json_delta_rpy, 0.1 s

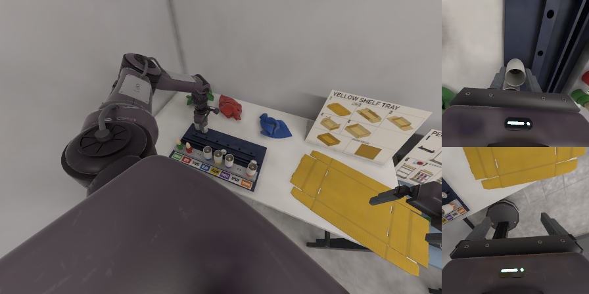R 452 -238 1140, 0 0 -100, 0 -100 0, 110. L 462 536 859, 0 -1 -100, -93 -36 0, 41. Base. Head 44 57. Camera 107 50 1541, 39 38 -84, 69 -72 0

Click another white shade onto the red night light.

{"left": {"position": {"x": 0.0, "y": 0.0, "z": 6.0}, "grip": 0.28}}
